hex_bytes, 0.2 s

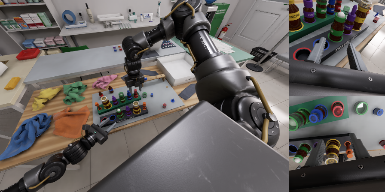R -58 483 437, 0 100 -1, 90 0 44, 54. L -204 559 245, 50 31 81, 85 0 -52, 48. Base. Head -36 51. Camera 636, 0 78 63, 100 0 0

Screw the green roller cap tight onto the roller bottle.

8849878047F780639E81880080080080080080090E800800800800800
